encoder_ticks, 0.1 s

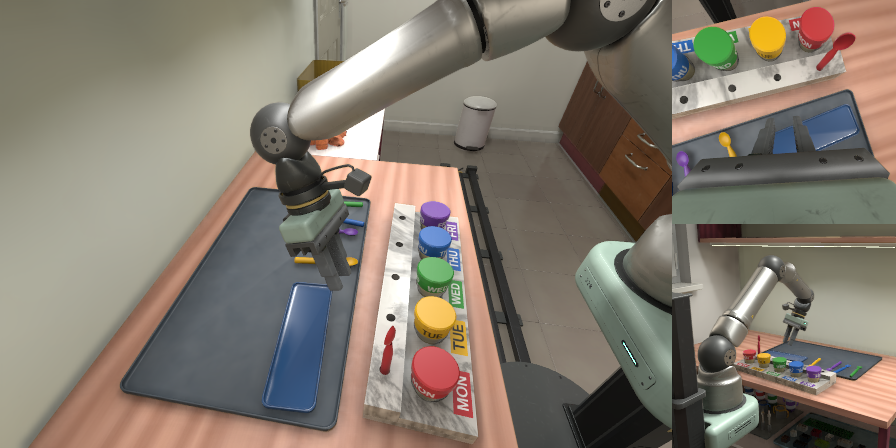R joints 0 47 8 74 8 80 18, 589 95 105, -37 21 -91, 27 96 11, 25. Torso joints 475. Base. Camera 549 442 491, 10 -77 -63, -99 -13 1
2053,2585,2144,2886,2141,2959,2250,25,475,0,0,2048

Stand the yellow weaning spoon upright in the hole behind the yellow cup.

2072,2540,2153,2953,2097,2853,2210,25,475,0,0,2048
